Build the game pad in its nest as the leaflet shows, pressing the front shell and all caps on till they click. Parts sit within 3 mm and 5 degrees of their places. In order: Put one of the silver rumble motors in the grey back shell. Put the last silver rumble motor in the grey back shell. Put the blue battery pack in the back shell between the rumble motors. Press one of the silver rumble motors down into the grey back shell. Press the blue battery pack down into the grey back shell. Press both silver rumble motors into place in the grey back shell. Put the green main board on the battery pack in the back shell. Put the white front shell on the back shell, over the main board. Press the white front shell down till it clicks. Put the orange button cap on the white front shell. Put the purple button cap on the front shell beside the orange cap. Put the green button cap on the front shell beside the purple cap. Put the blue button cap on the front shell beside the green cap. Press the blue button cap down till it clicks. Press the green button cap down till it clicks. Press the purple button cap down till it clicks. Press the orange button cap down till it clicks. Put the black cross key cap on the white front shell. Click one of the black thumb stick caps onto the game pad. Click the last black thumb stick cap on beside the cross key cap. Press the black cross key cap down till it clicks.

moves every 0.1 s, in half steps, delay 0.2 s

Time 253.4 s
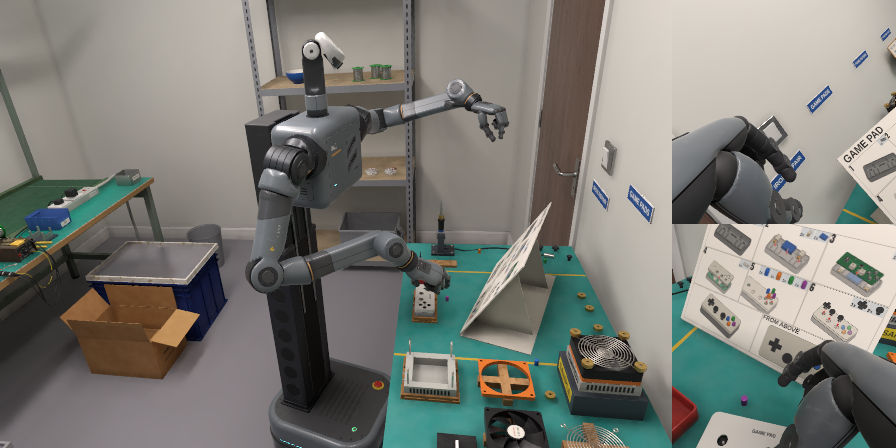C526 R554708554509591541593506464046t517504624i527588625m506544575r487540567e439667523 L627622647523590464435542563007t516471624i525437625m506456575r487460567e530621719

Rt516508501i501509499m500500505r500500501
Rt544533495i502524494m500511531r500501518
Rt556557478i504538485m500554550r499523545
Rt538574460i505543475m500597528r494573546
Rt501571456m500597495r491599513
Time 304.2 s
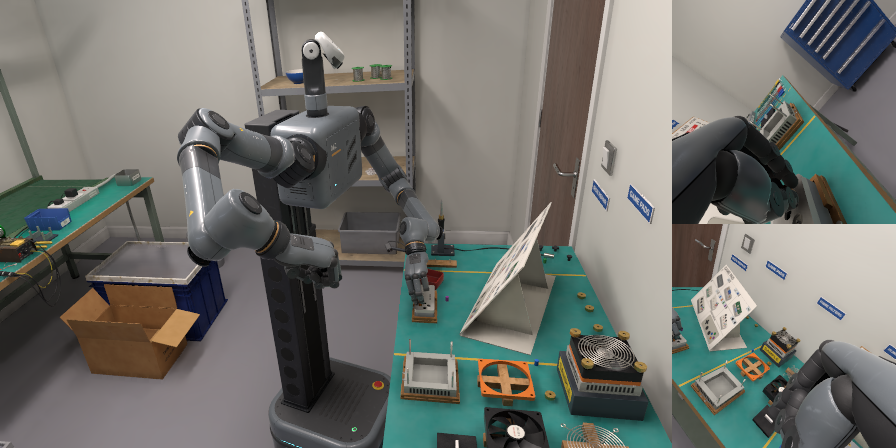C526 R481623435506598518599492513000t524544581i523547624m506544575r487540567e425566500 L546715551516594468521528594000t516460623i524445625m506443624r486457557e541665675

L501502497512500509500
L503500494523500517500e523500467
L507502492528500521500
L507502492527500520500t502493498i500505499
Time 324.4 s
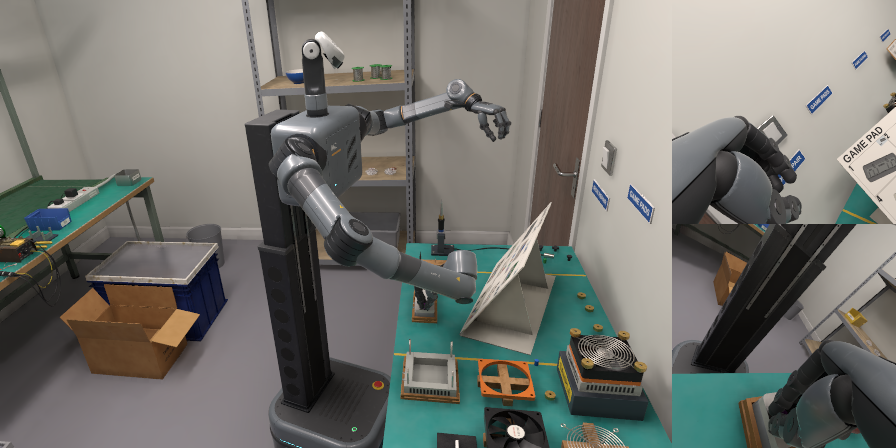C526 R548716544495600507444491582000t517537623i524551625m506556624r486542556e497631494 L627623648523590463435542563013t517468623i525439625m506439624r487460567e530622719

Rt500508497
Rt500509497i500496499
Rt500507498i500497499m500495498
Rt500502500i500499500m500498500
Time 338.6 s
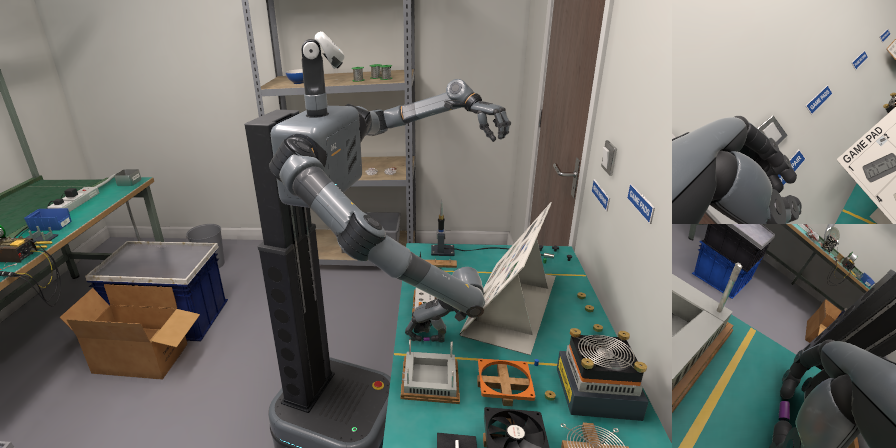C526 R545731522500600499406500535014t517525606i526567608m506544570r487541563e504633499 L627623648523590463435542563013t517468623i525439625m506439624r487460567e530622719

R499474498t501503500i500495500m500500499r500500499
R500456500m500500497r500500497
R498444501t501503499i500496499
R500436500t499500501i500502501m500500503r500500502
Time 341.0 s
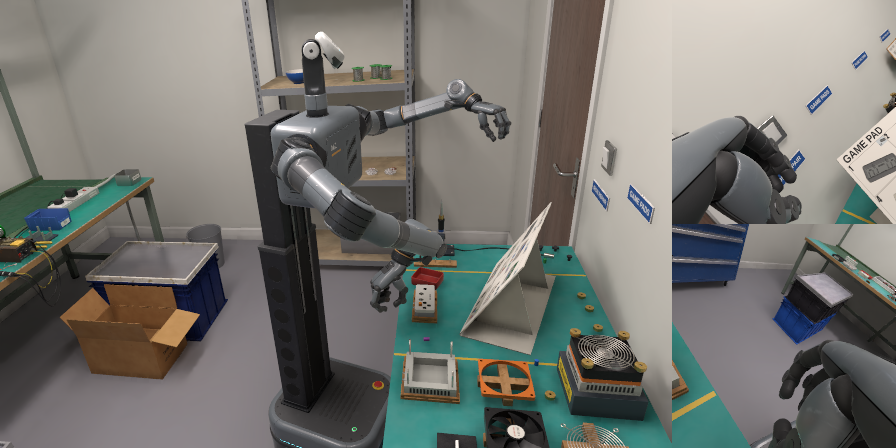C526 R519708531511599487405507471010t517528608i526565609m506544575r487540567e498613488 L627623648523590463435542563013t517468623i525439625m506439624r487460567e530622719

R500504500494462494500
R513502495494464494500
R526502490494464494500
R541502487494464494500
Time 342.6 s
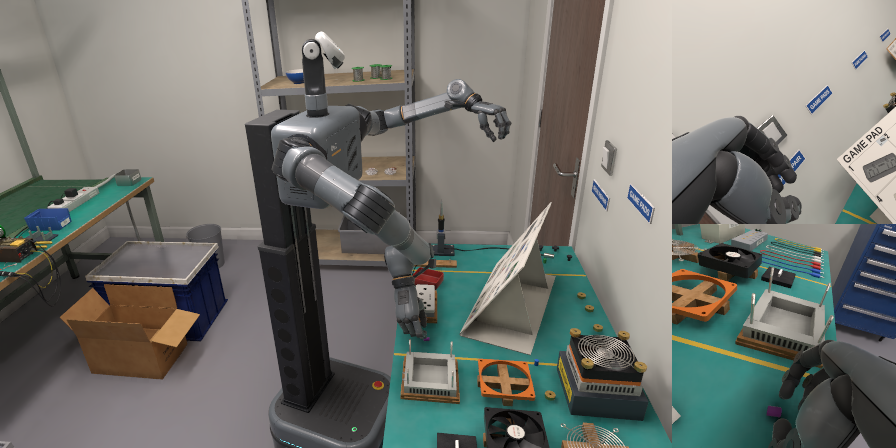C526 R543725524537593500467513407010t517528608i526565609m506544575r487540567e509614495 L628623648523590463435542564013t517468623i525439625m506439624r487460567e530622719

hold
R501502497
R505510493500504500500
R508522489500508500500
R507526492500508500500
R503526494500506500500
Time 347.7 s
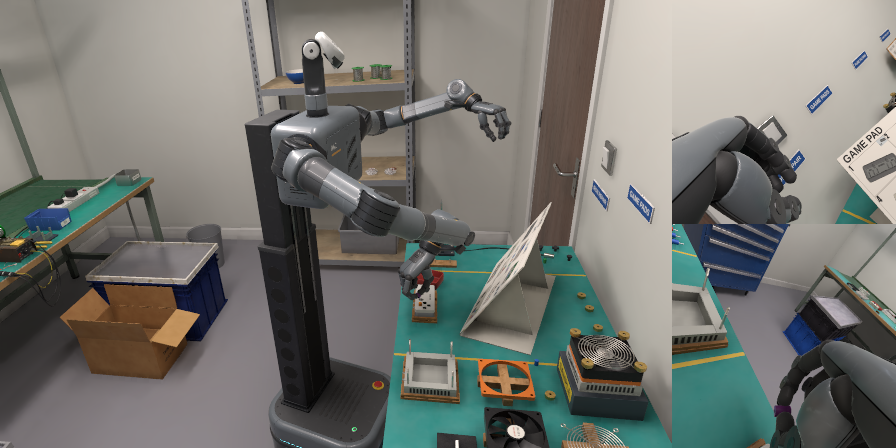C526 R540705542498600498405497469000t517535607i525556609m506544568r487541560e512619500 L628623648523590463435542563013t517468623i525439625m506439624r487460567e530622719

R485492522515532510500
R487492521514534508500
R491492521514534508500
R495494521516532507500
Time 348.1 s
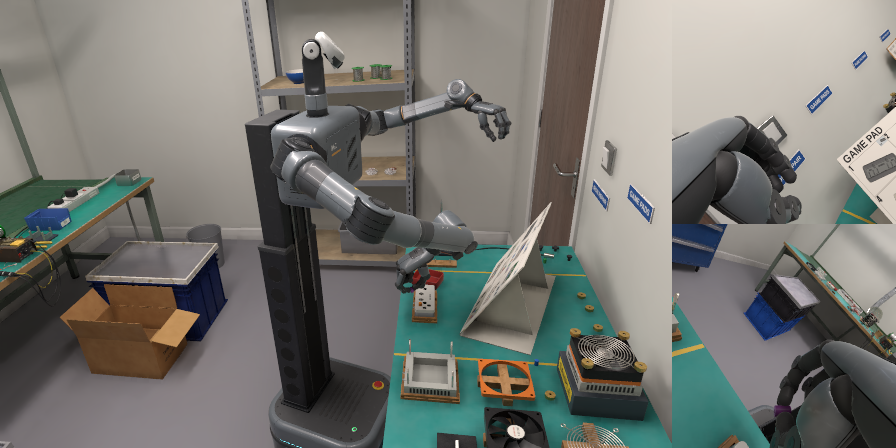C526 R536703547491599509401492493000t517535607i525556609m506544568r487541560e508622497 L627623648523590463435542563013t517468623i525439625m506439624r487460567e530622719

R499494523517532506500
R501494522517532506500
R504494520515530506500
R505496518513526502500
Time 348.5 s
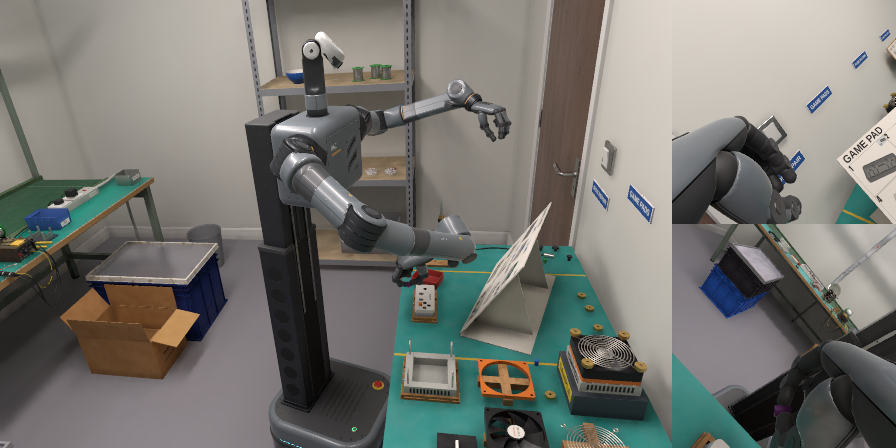C526 R536702552490597521402487513000t517535607i525556609m506544568r487541560e503626495 L628623648523590463435542563013t517468623i525439625m506439624r487460567e530622719

R505498513510518501500
R505498509507512501500
hold
hold
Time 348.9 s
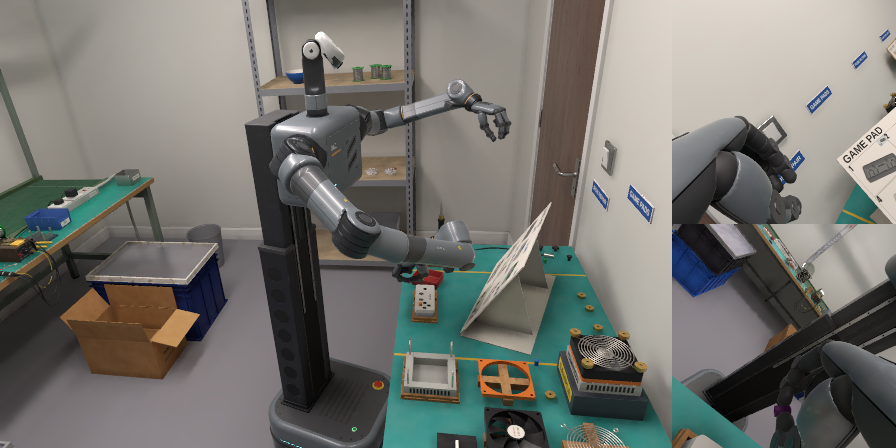C526 R538701555492595530405484526000t517535607i525556609m506544568r487541560e500628495 L627623648523590463435542563013t517468623i525439625m506439624r487460567e530622719

hold
B500500497
B500500489
B500500475
L500500496 B500500461
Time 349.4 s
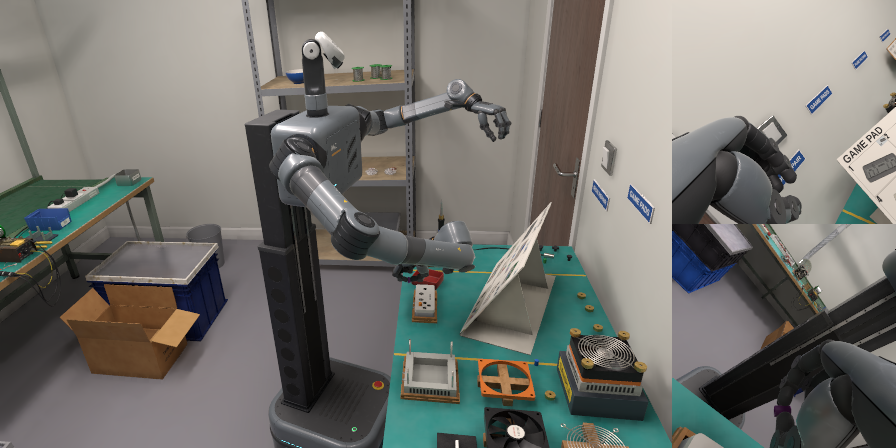C526 R538701555492595530405484527000t517535607i525556609m506544568r487541560e499629494 L628623647523590463436542564013t517468623i525439625m506439624r487460567e531622718

R498500496 B500500450
R498500496502502499500 B500500441
L500498496 B500500433
B500500427
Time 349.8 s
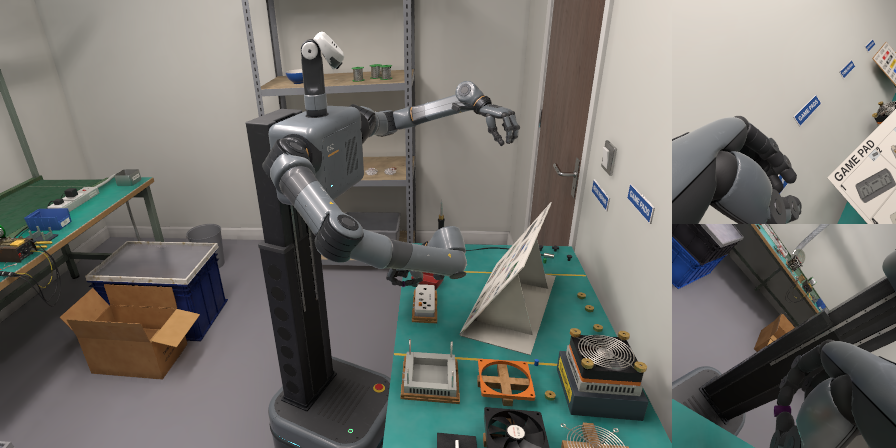C526 R531701547496595531409484538000t517535607i525556609m506544568r487541560e482628491 L631623628518590461443542571013t517468623i525439625m506439624r487460567e546622709

B500500423
B500500422
B500500422
R497500499 B500500425
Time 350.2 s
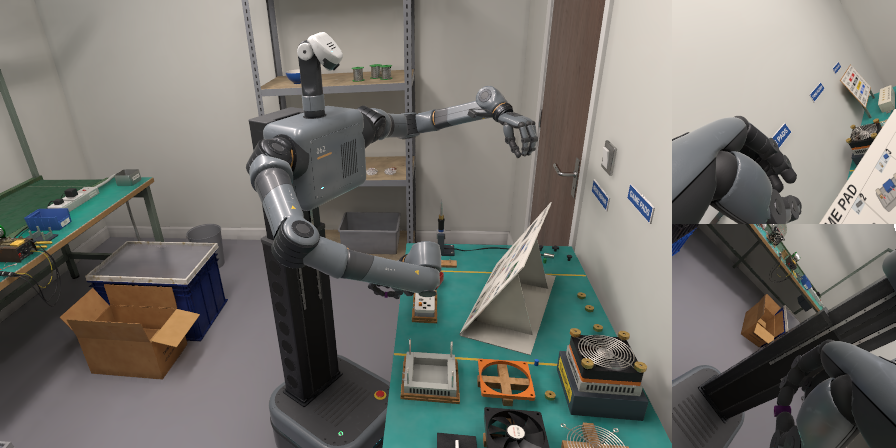C526 R516701535503595531420484557000t517535607i525556609m506544568r487541560e455629491 L631623592509590458460542581013t517468623i525439625m506439624r487460567e566622689

B500500429
B500500436
R501500502 B500500445
B500500455
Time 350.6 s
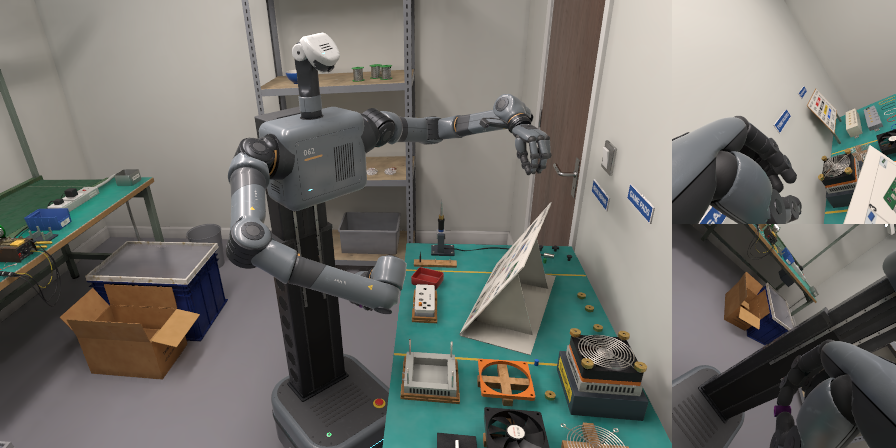C526 R498701527510595530434484573000t517535607i525556609m506544568r487541560e430628496 L623623557500590457479542588013t517468623i525439625m506439624r487460567e580622667

L502500504 B500500467
B500500479
R503498501
L502500504
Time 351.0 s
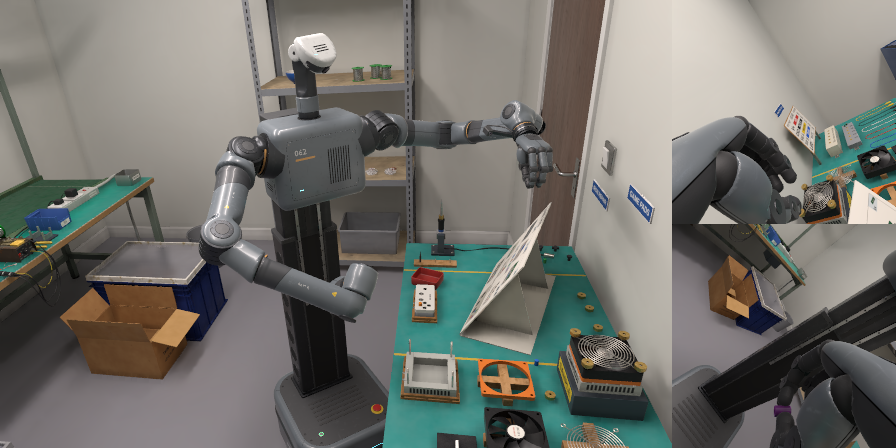C526 R487701523514595528444484581000t517535607i525556609m506544568r487541560e418629501 L615623537495590457491542590013t517468623i525439625m506439624r487460567e586622654

R503500501
hold
L498500501
hold
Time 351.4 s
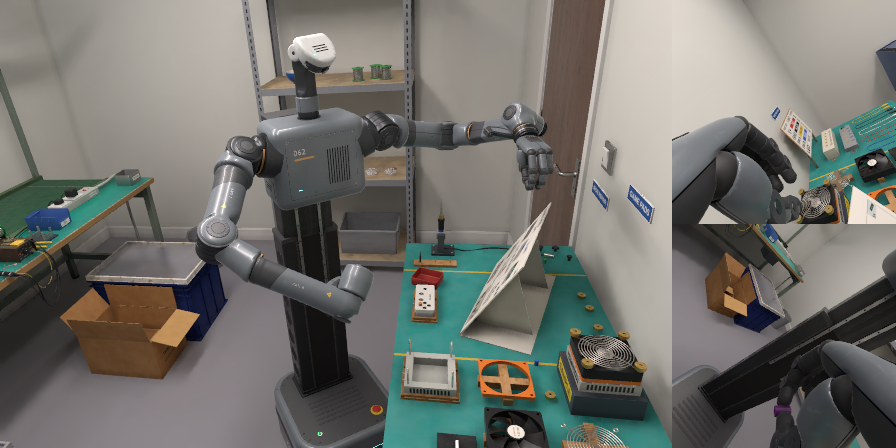C526 R487701524514595528444484581000t517535607i525556609m506544568r487541560e419629501 L615623538494590457491542590013t517468623i525439625m506439624r487460567e586622654

hold
hold
hold
R515492503504506498500
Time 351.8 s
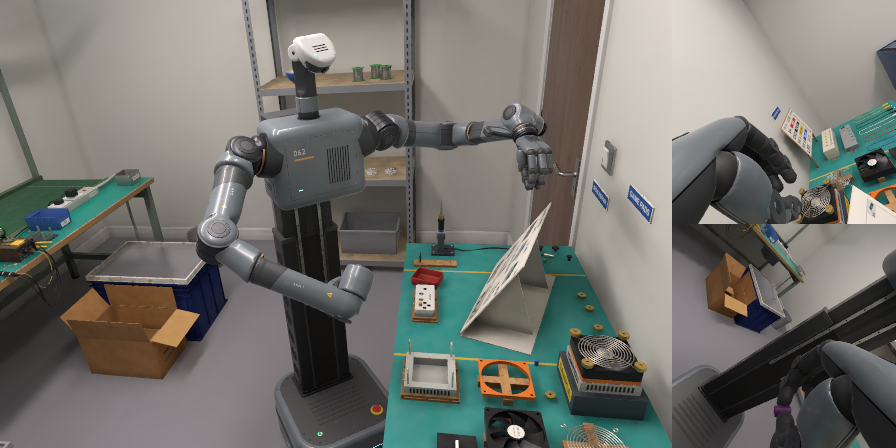C526 R487701524514595528444484581000t517535607i525556609m506544568r487541560e419629501 L615623538494590457490542590013t517468623i525439625m506439624r487460567e585622655

R533486507507514496500
R551486518508520493500
R565488531510526490500
R575494545512530489500
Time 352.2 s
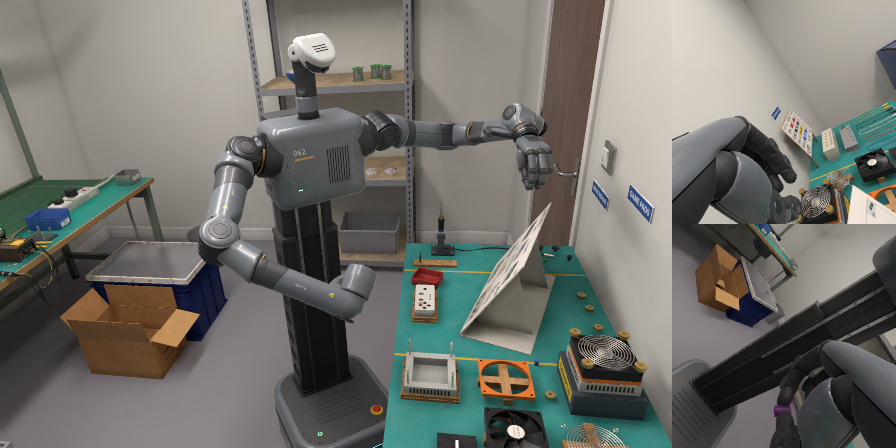C526 R496698526520593531453482586000t517535607i525556609m506544568r487541560e421630502 L615623538494590457490542590013t517468623i525439625m506439624r487460567e586622655

R580500554511532487500
R582504562510534485500
R581506565510534485500t502503499i500497499
R576510559511534483500
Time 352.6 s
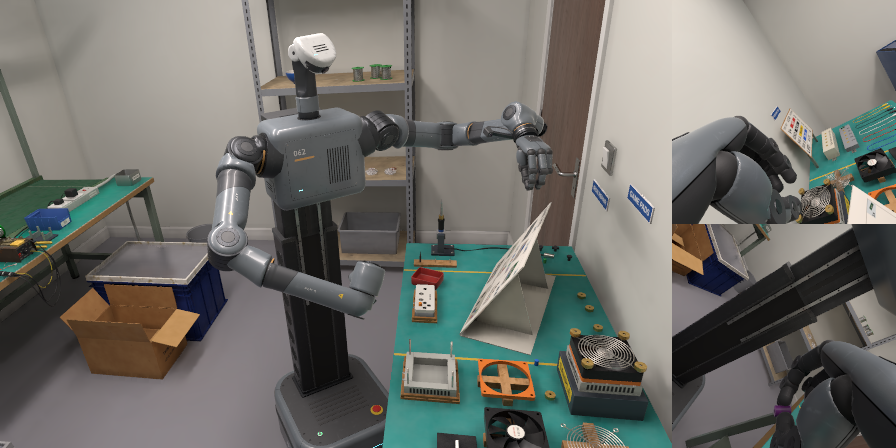C526 R513698538536588532473477594000t517535607i525556609m506544568r487541560e424637505 L615623538494590457491542590013t517468623i525439625m506439624r487460567e586622655

R569512546508534482500t502504498m500500499
R560514531507534480500i500496498m500500498r500500499
R554514518506532481500r500501498
R544516501506532481500m500500498
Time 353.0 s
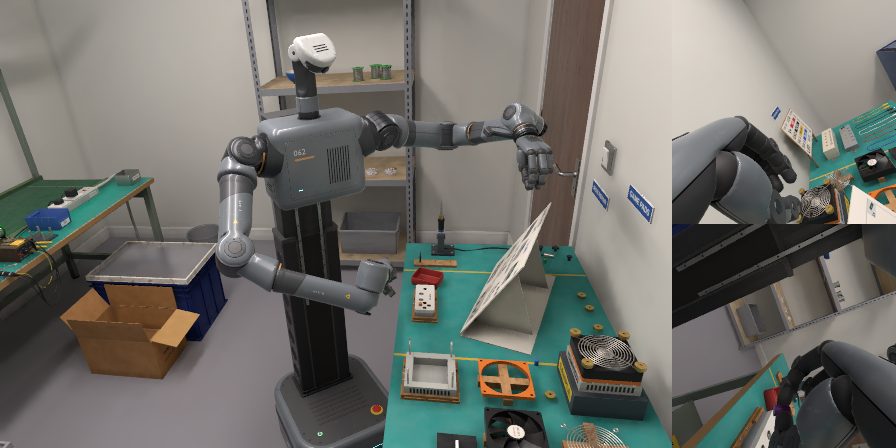C526 R527700546551581527491474596000t518535607i525555609m506544568r487541560e425646511 L615623538494590457491542590013t517468623i525439625m506439624r487460567e586622655

R535516485503534480500
R526518468500534479500
R519520455500534479500
R517524443498534480500
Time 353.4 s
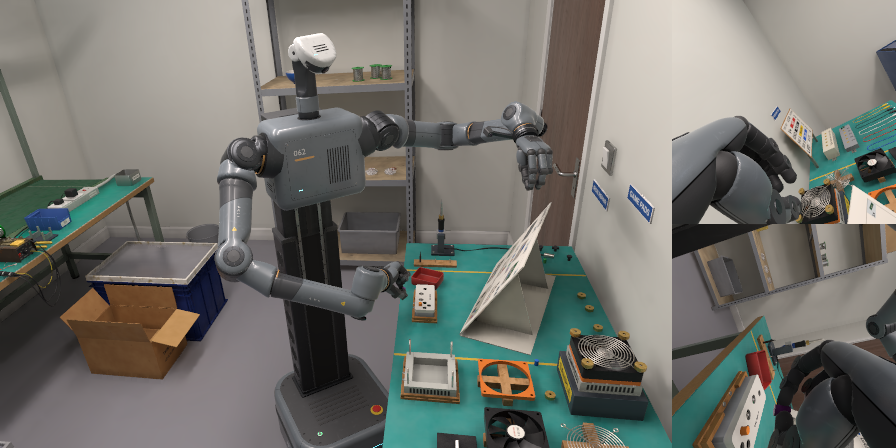C526 R536704541569572512513472595000t518535607i525555609m506544566r487542558e421654518 L615623538494590457491542590013t517468623i525439625m506439624r487460567e586622655

R515526437497532481500t500504498i500497498
R519536435497532481500i500496498
R526546440495532482500
R531556453494528485500
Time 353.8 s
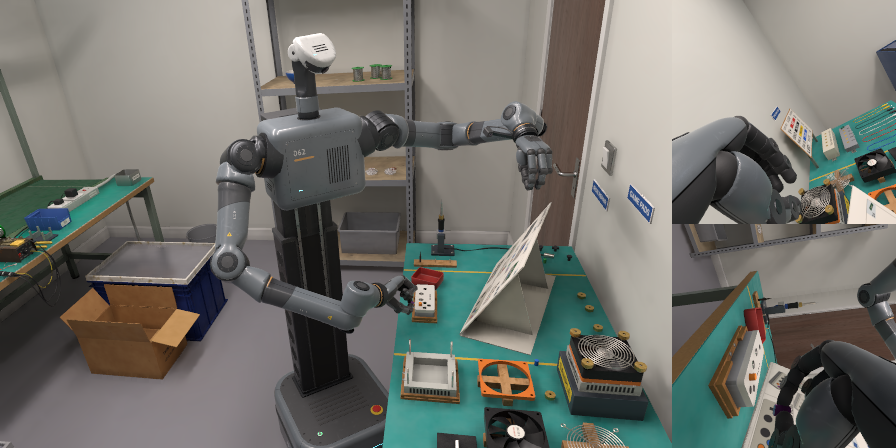C526 R539709528577563496529470591000t518535607i525555609m506544566r487542558e417661526 L615623538494590457491542590013t517468623i525439625m506439624r487460567e586622655

R534558467494522489500
R530548484496514493500
R521534493
R511518499497502499500
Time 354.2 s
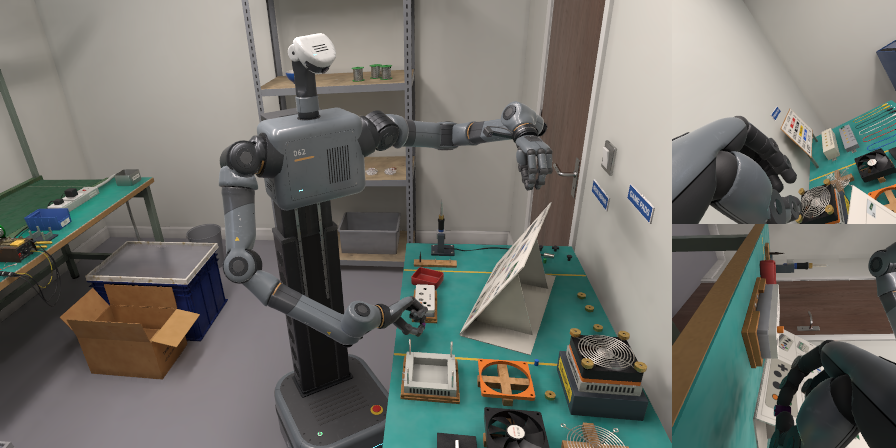C526 R546721520580557481541470586000t518535607i525555609m506544566r487542558e425667536 L615623538494590457490542590013t517468623i525439625m506439624r487460567e586622655

Rt501503499i500497499
Ri500498499m500500501r500499501
Rm500500502r500499502
R498502501
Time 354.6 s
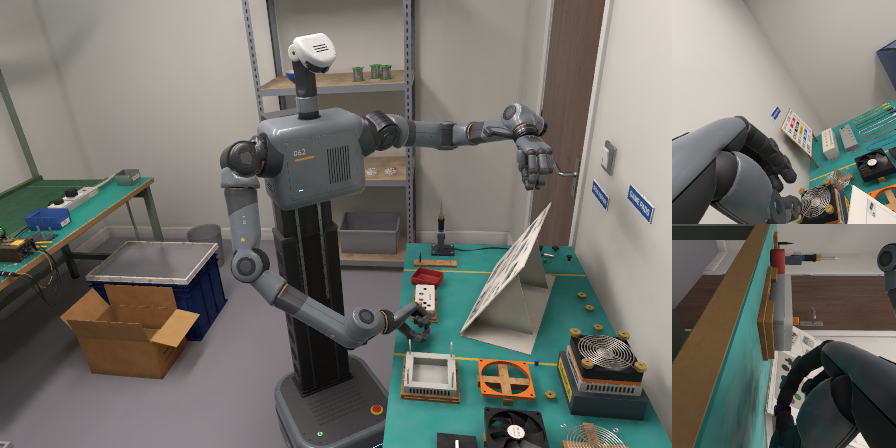C526 R547723520580556480542471586000t518535608i525555609m506544566r487542559e427668537 L615623538494590457491542590013t517468623i525439625m506439624r487460567e586622655

R500512500m500500502
R500524500
R500526500
R500520500
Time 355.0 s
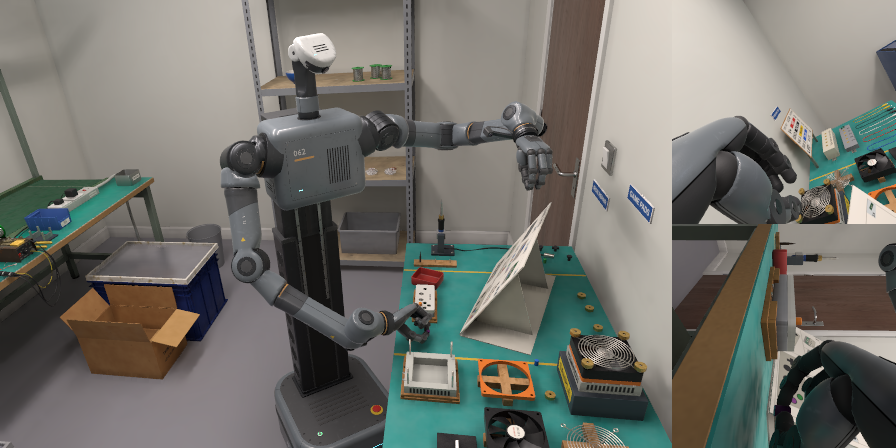C526 R547726520580556480542471586000t518535608i525556609m506544568r487541560e428668538 L615623538494590457491542590013t517468623i525439625m506439624r487460567e586622655

R500510500
hold
hold
R499502498
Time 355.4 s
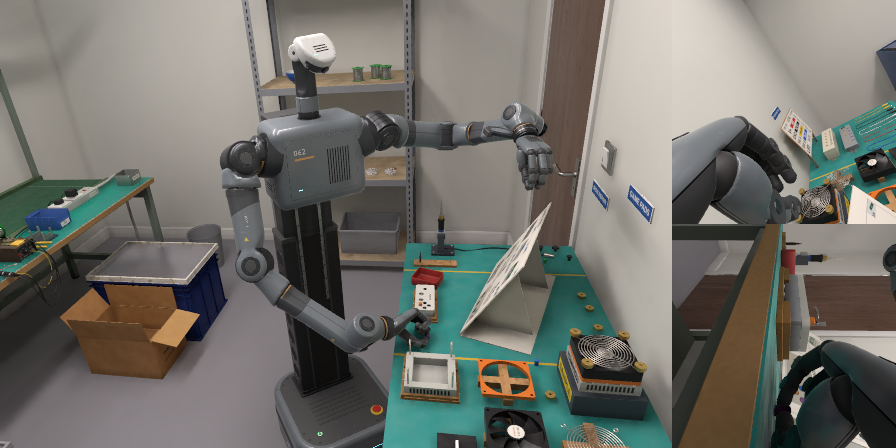C526 R547729520580556480542471586000t518535608i525556609m506544568r487541560e430668539 L615623538494590457491542590013t517468623i525439625m506439624r487460567e586622655

R500504500
hold
hold
R502504499
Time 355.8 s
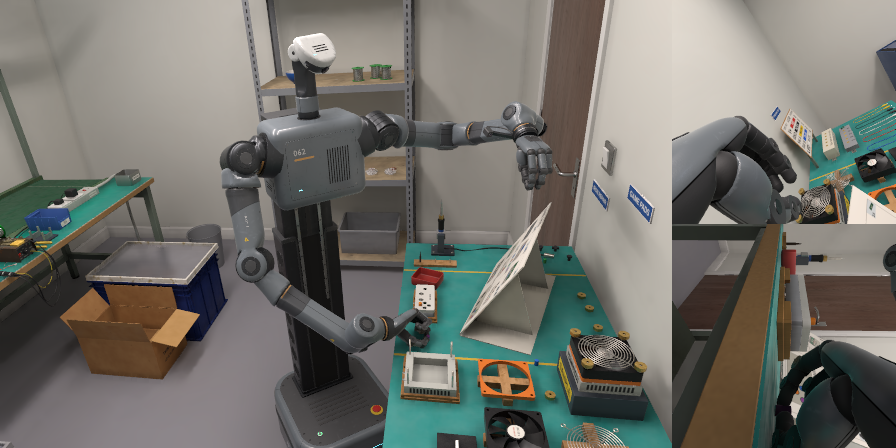C526 R547729520580556480542471586000t518535607i525556609m506544568r487541560e430668539 L615623538494590457491542590013t517468623i525439625m506439624r487460567e586622655

R502506499i500497499
Rt501503499m500500499
Rt501504499i500496498r500500499
Rm500500498
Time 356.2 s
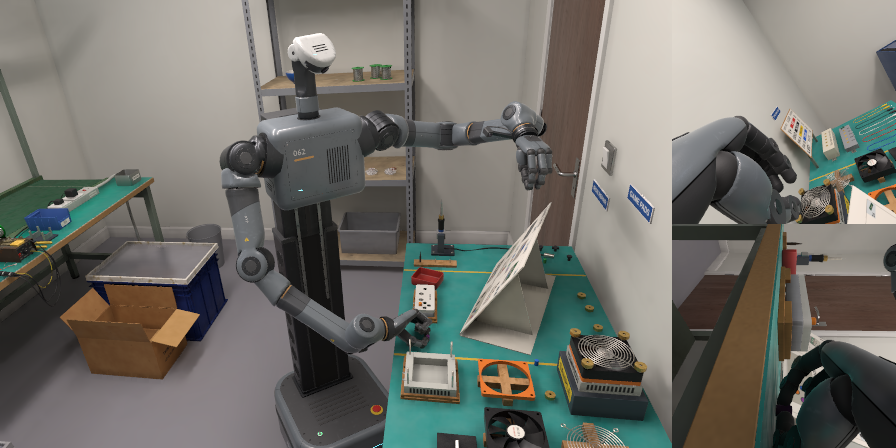C526 R547729520580556480542471586000t517535607i525556609m506544568r487541560e430668539 L615623538494590457491542590013t517468623i525439625m506439624r487460567e586622655

Rm500500498r500501498
Rt501503499i500497499
Rt500501500i500499500m500500501r500500501
Rt500499500i500501500
Rt500498500
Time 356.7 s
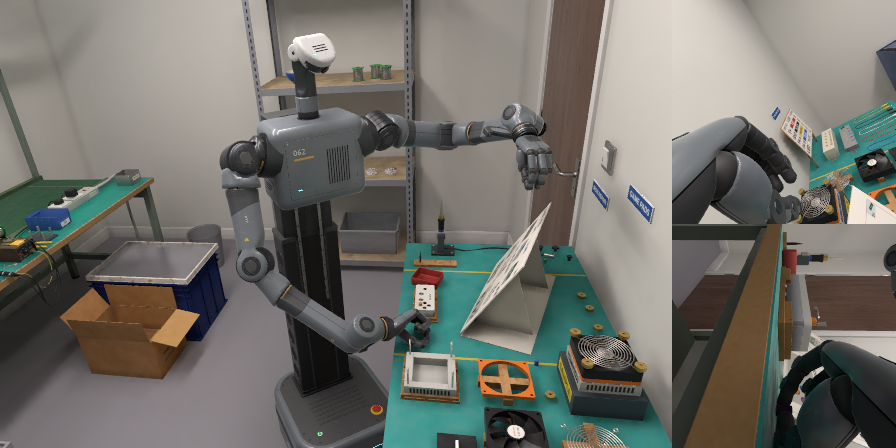C526 R547729520580556480542471586000t517535607i525556609m506544566r487542558e430669539 L615623538494590457491542590013t517468623i525439625m506439624r487460567e586622655

Rt500497500i500502500
Rt500497500i500503500
Rt501493500i501507500m500500501r500499501
R499502498t501491501i501509500m500500504r500499503
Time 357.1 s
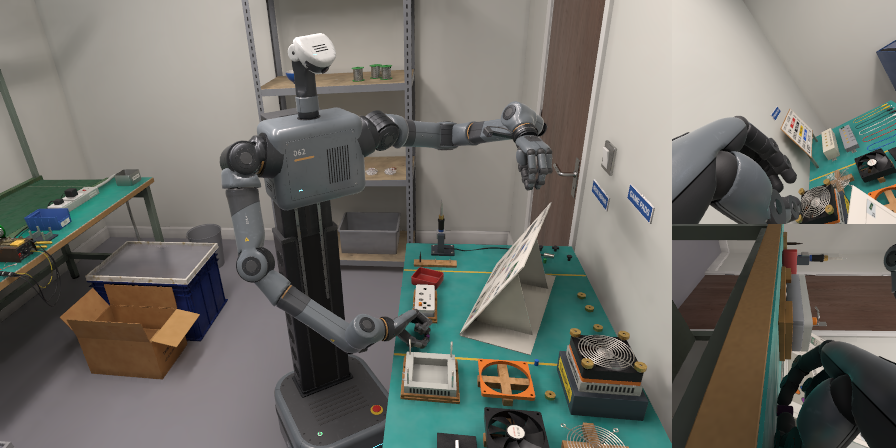C526 R547729520580556480542471586001t517534607i525558608m506544567r487542560e430669539 L615623538494590457490542590013t517468623i525439625m506439624r487460567e586622655

Rt501491501i500506500m500500505r500499505
Rt501492502i500502501m500500505
R498502496m500500504r500500503
R498490496502502499500t502494501r500500502
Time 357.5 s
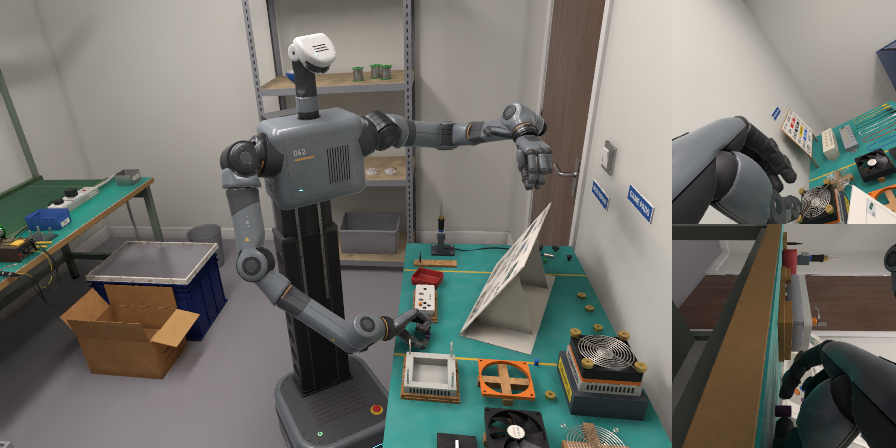C526 R548729520580556480542472586010t516528607i526565609m506544572r487540565e430669539 L615623538494590457490542590013t517468623i525439625m506439624r487460567e586622655

R498472496
R497454499
R499444503t500504500
R499436503t499506499
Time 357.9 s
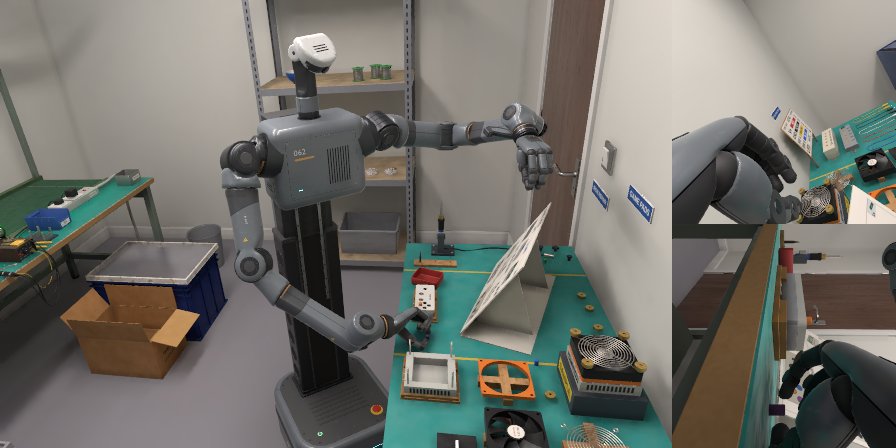C526 R547725520580556479543471586015t518522608i526565609m506544575r487540566e427668537 L615623538494590457490542590013t517468623i525439625m506439624r487460567e586622655

R499432503t499505500
R500444500
R499464498
R500482500500498500500
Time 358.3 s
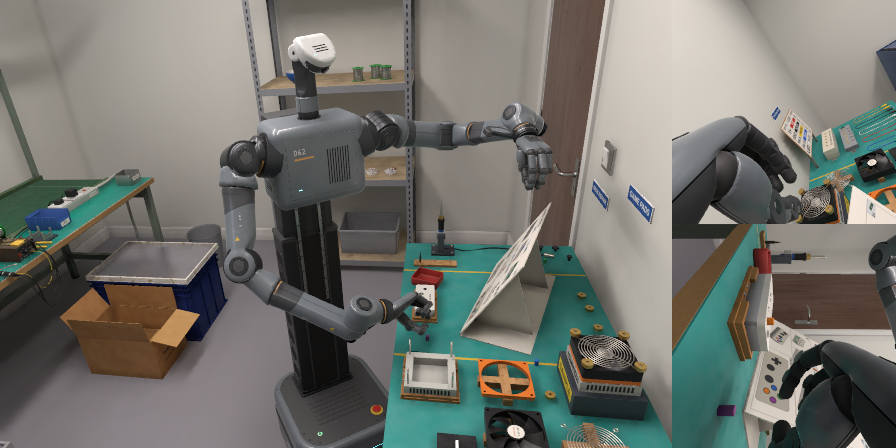C526 R547710520580556479543471586010t517527608i526565609m506544575r487540566e421665532 L615623538494590457491542590013t517468623i525439625m506439624r487460567e586622655

hold
hold
hold
R497480499501502502500 L487516498502504499500t500505500i500495500m500495500
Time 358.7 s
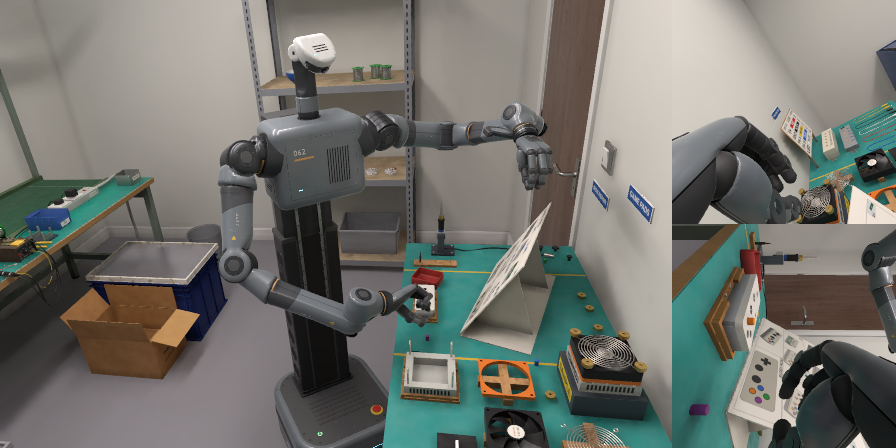C526 R547708520580556480542471586010t517528608i526565609m506544575r487540566e420664531 L615623538494590457491542590013t517468623i525439625m506439624r487460567e586622655

R495456498501504502500 L474534494504510498500
R492432493502506504500 L460554490505514497500
R486416487503506505500 L450566489507518496500
R480402481503508505500 L443578488506520494500
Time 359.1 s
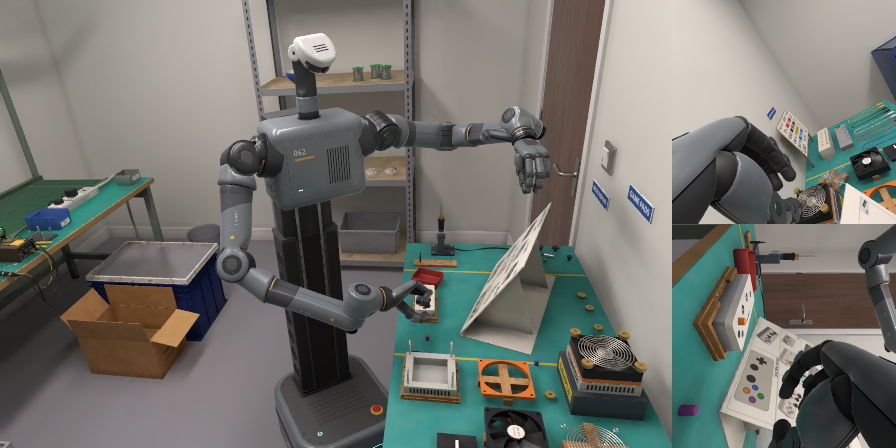C526 R547702520579557478544471585010t517528608i526565609m506544575r487540566e417661526 L612628537493591459495541591021t517472623i525435625m506435624r487460567e585624655

R476400477503510505500e463438445 L438582486505522493500
R471402468503512505500e464430447 L435582486505524488500
R467406461502514508500e463422450 L433582487503524485500
R462412452502516508500e460416456 L433582487500522484500
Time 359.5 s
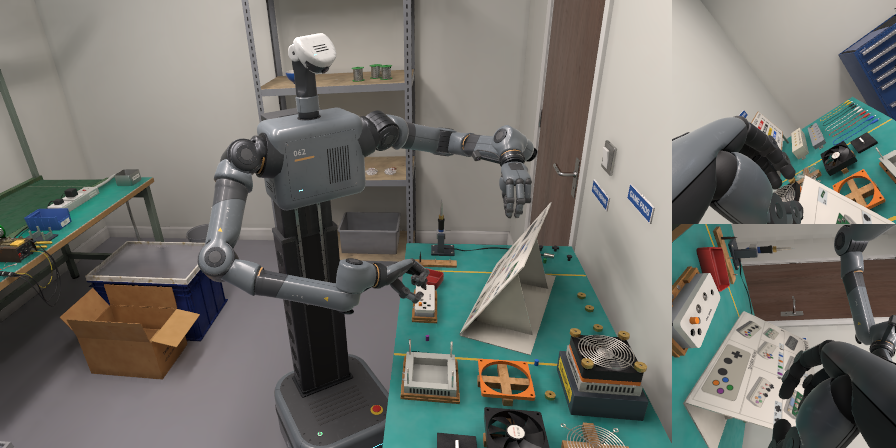C526 R542681515575561474551471581010t517528608i526565609m506544575r487540566e409647514 L599645535492593464511536593022t516473623i525434625m506434624r487460567e583629654

R457418444501518506500e457416467 L431582488500524484500
R453428439501518506500e455420477 L431580488501526486500
R450434434499518507500 L431580488506526490500
R447442429499518507500 L432578485511526494500
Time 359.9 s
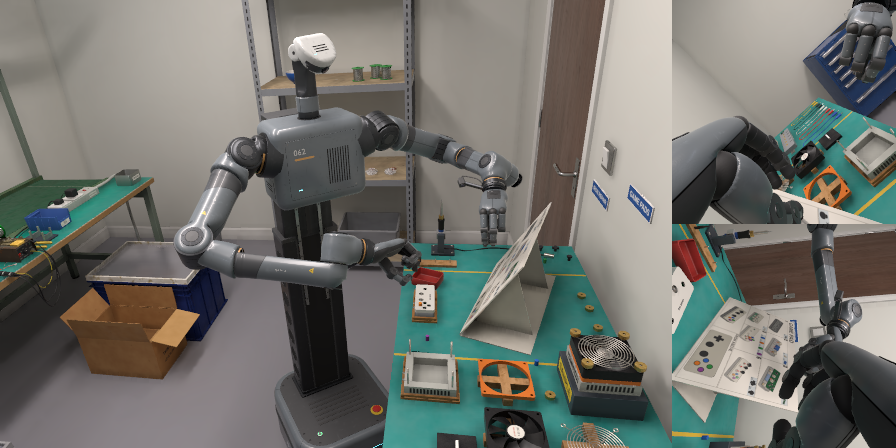C526 R533663504568565466562474574010t517528608i526565609m506544575r487540566e400629506 L585663532497594466532533589022t516473623i525434625m506434624r487460567e581635653

R445450425499520507500 L431578483514526497500
R440456424499520507500 L431580483518528499500
R436456426500520509500 L434580484521526500500e508530443
R432456430505520509500 L437580485518524499500
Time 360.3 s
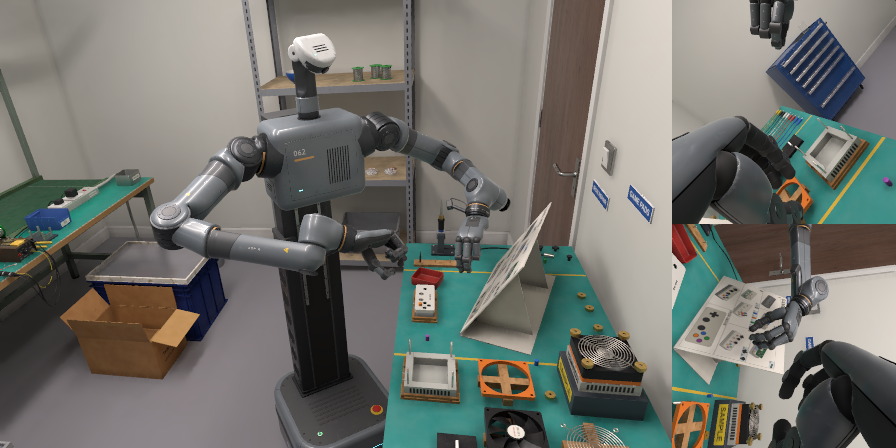C526 R521651488559568456573478564010t517528608i526565609m506544575r487540566e390615507 L570680529496597475550524583022t516473623i525434625m506434624r487460567e583639644

R428458435508520510500 L438584486515522498500
R422460440511520512500 L443588488512518498500
R417458445514520513500 L449588490509514500500
R414460452517520514500 L457580492506510499500
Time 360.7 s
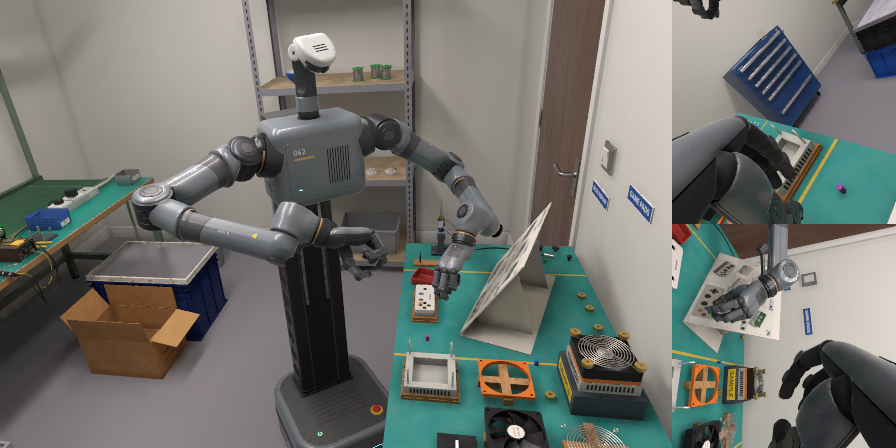C526 R506642473547574452583481552010t517528608i526565609m506544575r487540566e381604511 L557699526493599489564513576022t516473623i525434625m506434624r487460567e582647633

R410462456519518514500 L465568494504508498500
R406462463523518513500 L475550496
R405464468526518513500 L485534497
R403468473528516514500 L493516499
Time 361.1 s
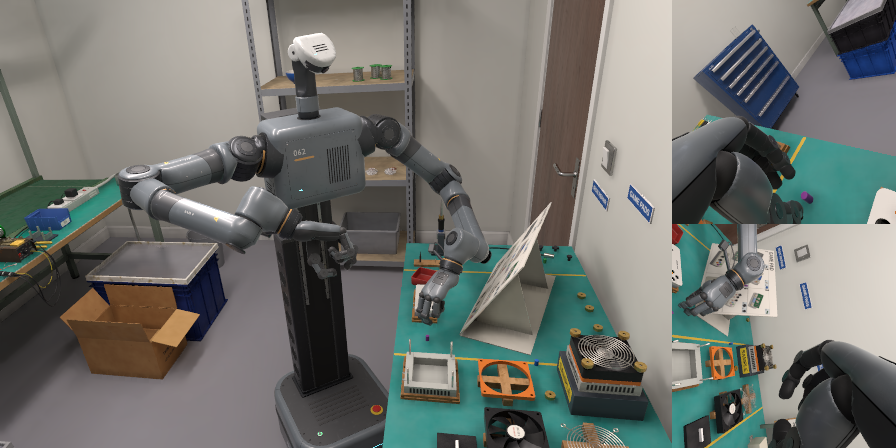C526 R483633463532585458592483536010t517528608i526565609m506544575r487540566e374594519 L548716525494600494569509571022t517473623i525434625m506434624r487460567e578653627

R401468477530516513500
R401472482531516510500
R402474483533516509500
R400476484534514508500
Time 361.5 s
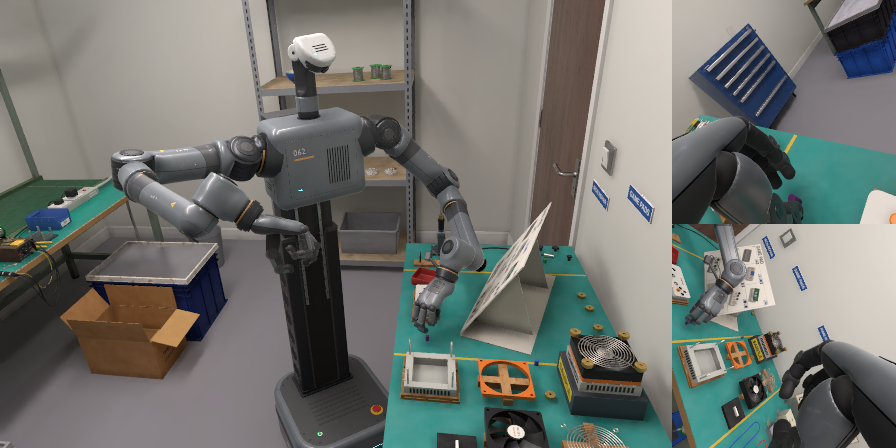C526 R462626459520595474597485521010t517528608i526565609m506544575r487540566e370587525 L547718524494600494569509572022t517473623i525434625m506434624r487460567e577654627

R402478483534514508500
R402482483534514508500
R404488484533512509500
R413496484530512509500
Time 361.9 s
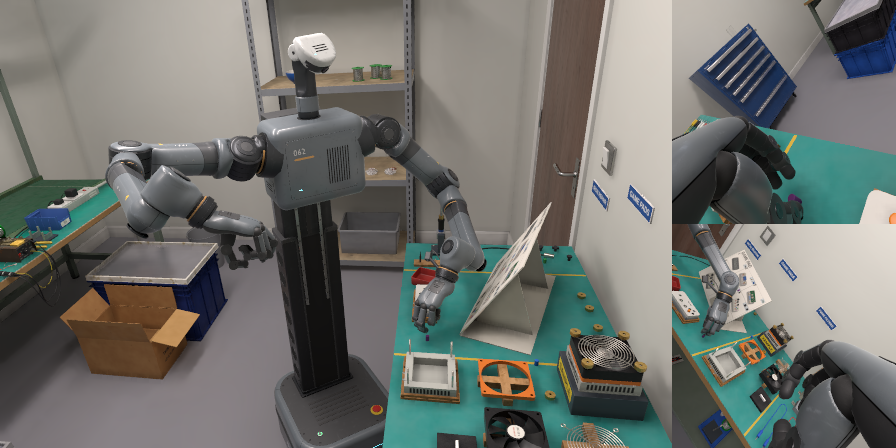C526 R440621456513599497599487507010t517528608i526565609m506544575r487540566e369585528 L547718524494600494569509572022t517473623i525434625m506434624r487460567e577654627

R430502484526510506500
R449508487519508506500
R469514490511506503500
R485510494505502502500
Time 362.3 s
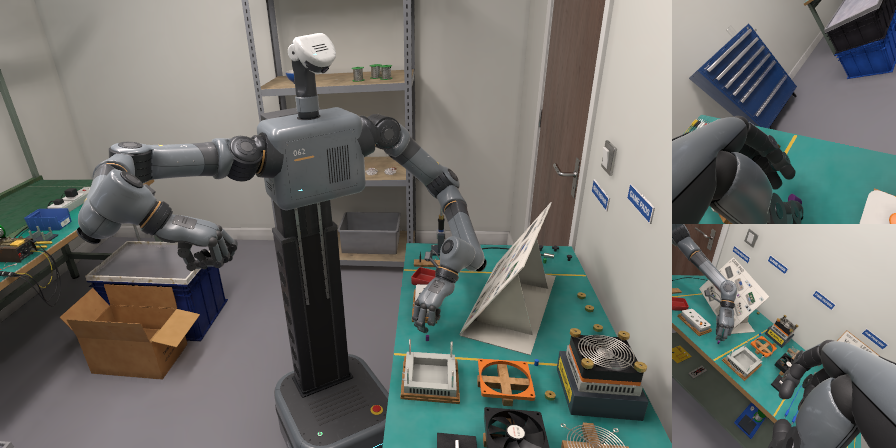C526 R425621454510599513599490498010t517528608i526565609m506544575r487540566e370587525 L547718524494600494569509572022t517473623i525434625m506434624r487460567e577654627

hold
hold
hold
L502512492
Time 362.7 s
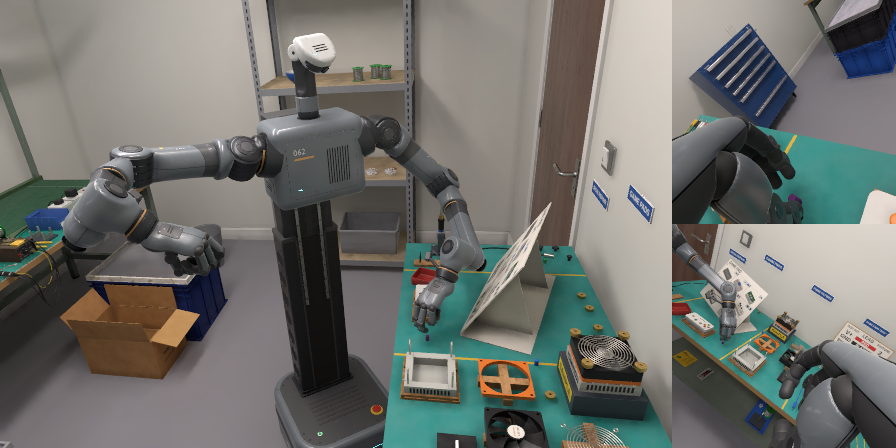C526 R422622453509598517600491496010t517528608i526565609m506544575r487540566e370587525 L547718524494600494569509572022t517473623i525434625m506434624r487460567e577654627

L504526486
L503530489
L502526495
L501520497
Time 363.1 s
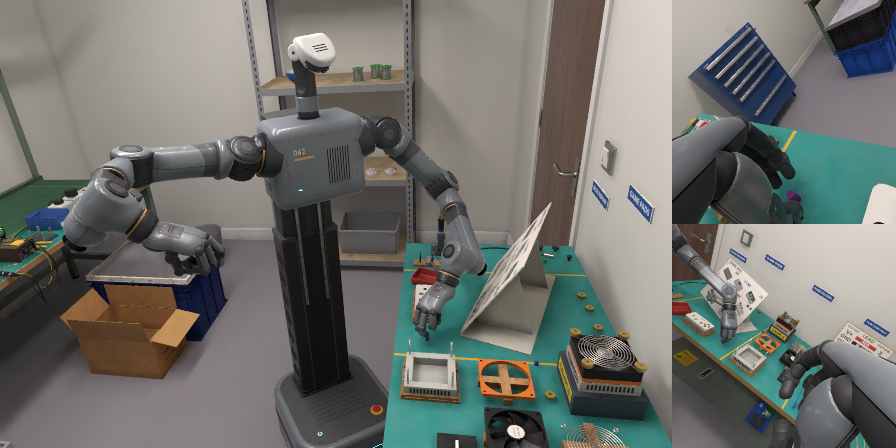C526 R422622453509598517600491496010t517528608i526565609m506544575r487540566e370587525 L548722523494600494569509572022t517473623i525434625m506434624r487460567e576656624

L500514500
hold
hold
L500504500
